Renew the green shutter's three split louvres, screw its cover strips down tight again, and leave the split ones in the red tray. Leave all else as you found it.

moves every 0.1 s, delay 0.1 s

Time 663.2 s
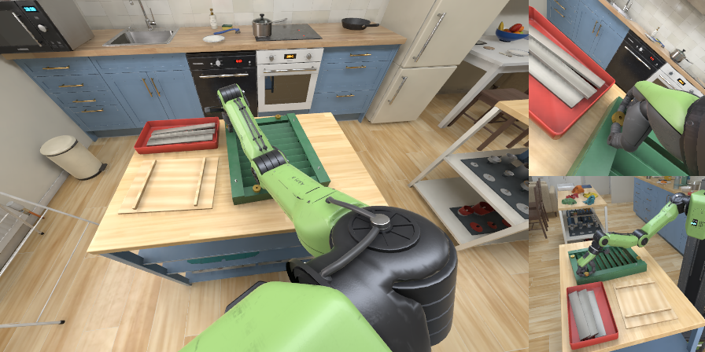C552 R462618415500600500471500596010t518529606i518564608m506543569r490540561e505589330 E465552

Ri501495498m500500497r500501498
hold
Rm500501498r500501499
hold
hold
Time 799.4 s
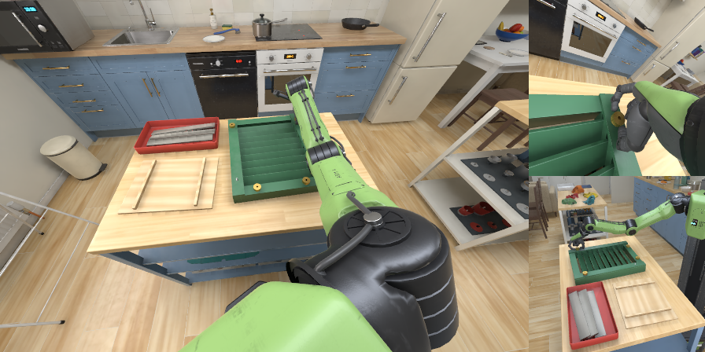C552 R539618429500600500549500587007t504532606i531562608m506544572r490541564e543586336 E465552

Rt504505499i496496498
Rt505503499
Ri495497498
Rt507502499i495497498
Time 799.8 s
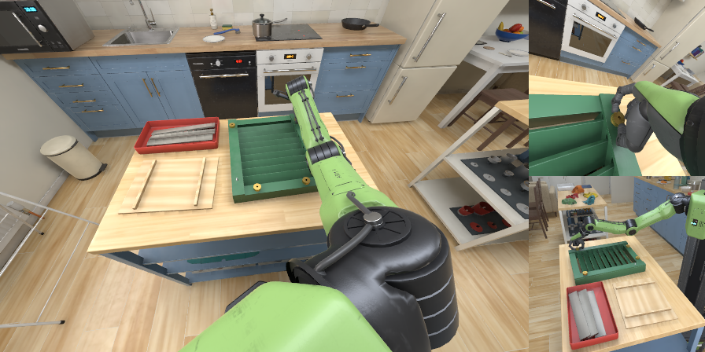C552 R539617429500600500549500587004t507534606i528561608m506544572r490541564e543586336 E465552

Rt508501498i494497498
Rt509501497i494496497
Rt508502497i494495497
Rt507502497
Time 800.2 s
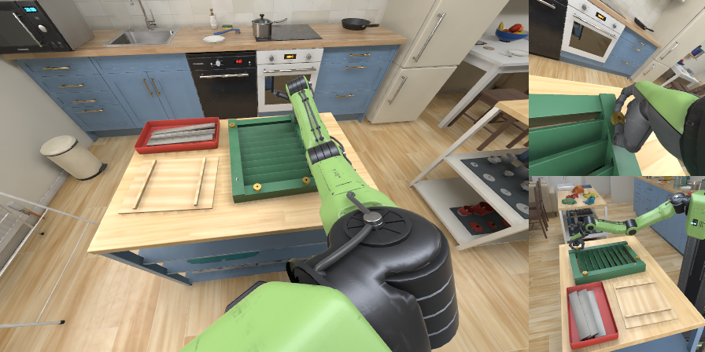C552 R539617429500600500549500587008t514532606i522565609m506544572r490541564e543586336 E465552

Rt506503498i498494498
Rt503498499i498500499
Rt503497499i499503499
Rt501497499i499504499
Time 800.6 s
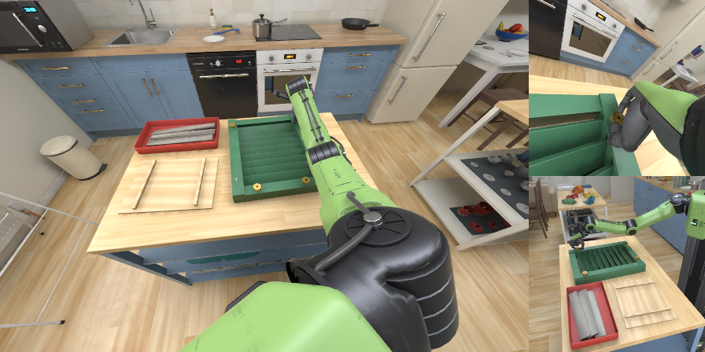C552 R539617429500600500549500587011t518529606i517566608m506544572r490541564e543586336 E465552

Rt496498500i503503500
Rt490500500i509500500
Rt486502500i513496500
Rt488503500i511495500
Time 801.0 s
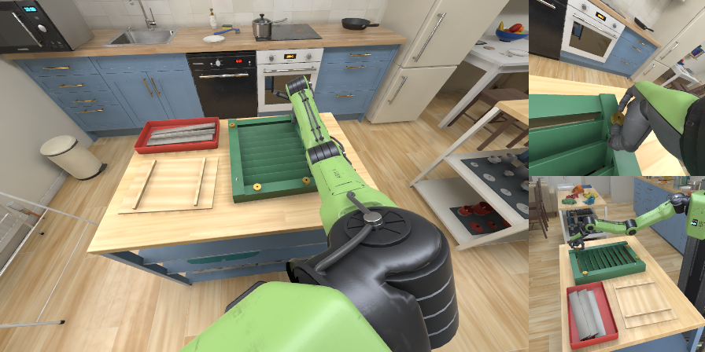C552 R539618429500600500549500587015t512527605i523569608m506544572r490541564e543586336 E465552

Rt494504500i504494500
Rt501506500i499493499
Rt505508499i496492498
Rt505506499i496494498
